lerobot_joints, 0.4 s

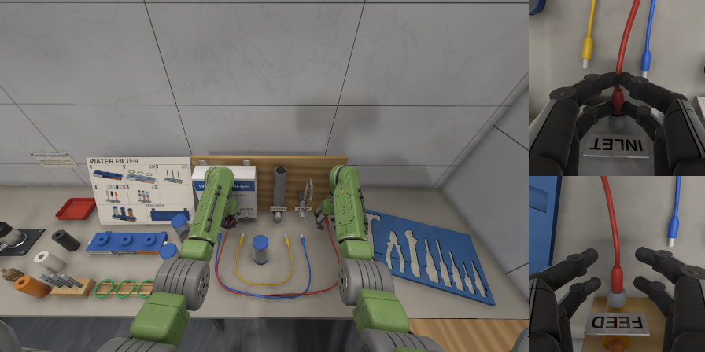R joints 6 18 33 50 135 127 37, 588 -249 93, -2 0 -100, -4 100 0, 39, tips 19 -27 146, 18 28 146, -18 27 146, -18 -27 146. L joints -6 13 43 42 41 -121 -41, 590 146 93, 1 0 -100, -3 100 0, 0, tips 19 8 146, 18 -6 146, -18 -9 144, -18 12 146. Torso joints 817. Base. Camera 119 1 827, 71 0 -71, 1 -100 0
{"right_j1.pos": 5.9, "right_j2.pos": 17.5, "right_j3.pos": 33.3, "right_j4.pos": 50.1, "right_j5.pos": 134.9, "right_j6.pos": 127.1, "right_j7.pos": 36.6, "right_grip.pos": 31, "right_thumb_x.pos": 18.6, "right_thumb_y.pos": -27.1, "right_thumb_z.pos": 146.2, "right_index_x.pos": 18.4, "right_index_y.pos": 27.7, "right_index_z.pos": 146.4, "right_middle_x.pos": -18.4, "right_middle_y.pos": 27.3, "right_middle_z.pos": 146.2, "right_ring_x.pos": -18.4, "right_ring_y.pos": -27.4, "right_ring_z.pos": 146.3, "left_j1.pos": -6.0, "left_j2.pos": 12.9, "left_j3.pos": 43.5, "left_j4.pos": 42.3, "left_j5.pos": 41.1, "left_j6.pos": -120.9, "left_j7.pos": -41.0, "left_grip.pos": 0, "left_thumb_x.pos": 18.8, "left_thumb_y.pos": 8.1, "left_thumb_z.pos": 145.9, "left_index_x.pos": 18.4, "left_index_y.pos": -5.6, "left_index_z.pos": 145.8, "left_middle_x.pos": -18.4, "left_middle_y.pos": -9.3, "left_middle_z.pos": 144.0, "left_ring_x.pos": -18.4, "left_ring_y.pos": 12.0, "left_ring_z.pos": 145.6, "t1.pos": 817.2, "forward.pos": 0.0, "left.pos": 0.0, "turn_left.pos": 0.0}

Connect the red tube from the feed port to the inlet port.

{"right_j1.pos": 5.4, "right_j2.pos": 14.0, "right_j3.pos": 38.7, "right_j4.pos": 51.9, "right_j5.pos": 131.7, "right_j6.pos": 133.6, "right_j7.pos": 33.1, "right_grip.pos": 30, "right_thumb_x.pos": 18.6, "right_thumb_y.pos": -27.1, "right_thumb_z.pos": 146.3, "right_index_x.pos": 18.4, "right_index_y.pos": 28.0, "right_index_z.pos": 146.5, "right_middle_x.pos": -18.4, "right_middle_y.pos": 27.5, "right_middle_z.pos": 146.1, "right_ring_x.pos": -18.4, "right_ring_y.pos": -27.8, "right_ring_z.pos": 146.2, "left_j1.pos": -6.1, "left_j2.pos": 12.2, "left_j3.pos": 44.0, "left_j4.pos": 42.6, "left_j5.pos": 41.4, "left_j6.pos": -121.4, "left_j7.pos": -40.7, "left_grip.pos": 0, "left_thumb_x.pos": 18.8, "left_thumb_y.pos": 15.1, "left_thumb_z.pos": 144.9, "left_index_x.pos": 18.4, "left_index_y.pos": -11.6, "left_index_z.pos": 143.8, "left_middle_x.pos": -18.4, "left_middle_y.pos": -13.3, "left_middle_z.pos": 144.0, "left_ring_x.pos": -18.4, "left_ring_y.pos": 13.0, "left_ring_z.pos": 143.6, "t1.pos": 817.3, "forward.pos": -0.1, "left.pos": 0.0, "turn_left.pos": 0.0}
